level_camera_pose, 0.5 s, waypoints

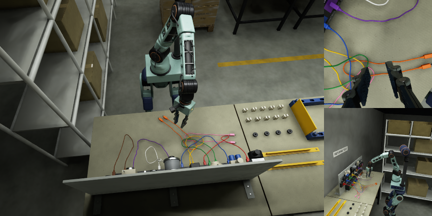R 72 981 509, -11 98 -16, -79 1 61, 34. Base. Camera 1164, -3 85 53, 100 3 0
R518745377489598484421501561034 B500500500

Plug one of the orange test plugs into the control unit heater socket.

R507751388465593491475500597034
